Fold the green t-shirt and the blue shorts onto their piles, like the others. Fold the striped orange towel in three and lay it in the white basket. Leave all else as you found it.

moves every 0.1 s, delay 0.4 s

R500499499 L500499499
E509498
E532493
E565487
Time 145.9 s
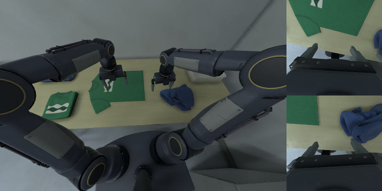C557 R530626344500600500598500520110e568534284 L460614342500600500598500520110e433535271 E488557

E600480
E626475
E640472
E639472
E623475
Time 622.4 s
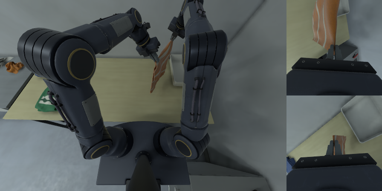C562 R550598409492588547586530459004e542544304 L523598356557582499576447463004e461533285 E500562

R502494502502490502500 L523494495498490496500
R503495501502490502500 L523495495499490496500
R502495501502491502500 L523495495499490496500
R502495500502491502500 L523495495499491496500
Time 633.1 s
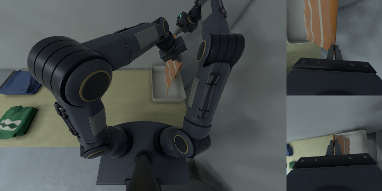C562 R553593412468583545593537498004e556548309 L552593351566573519574433498004e472532276 E500562

hold
hold
hold
hold
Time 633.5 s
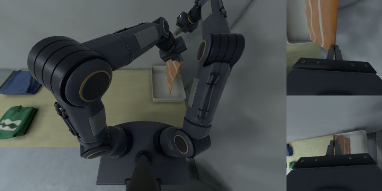C562 R553593412468583545593537498004e556548309 L552593351566573519574433498004e472532276 E500562

hold
hold
hold
hold
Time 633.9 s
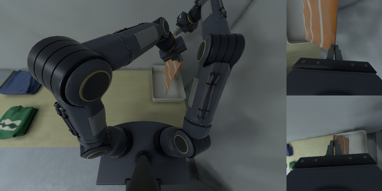C562 R553593412468583545593537498004e556548309 L552593351566573519574433498004e472532276 E500562

hold
hold
hold
hold
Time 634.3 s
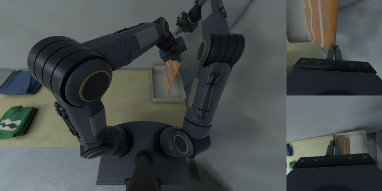C562 R553593412468583545593537498004e556548309 L552593351566573519574433498004e472532276 E500562

hold
hold
hold
hold
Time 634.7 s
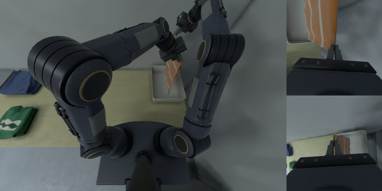C562 R553593412468583545593537498004e556548309 L552593351566573519574433498004e472532276 E500562

hold
hold
hold
hold
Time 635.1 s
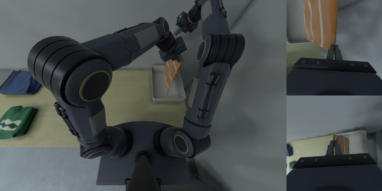C562 R553593412468583545593537498004e556548309 L552593351566573519574433498004e472532276 E500562

hold
hold
hold
hold
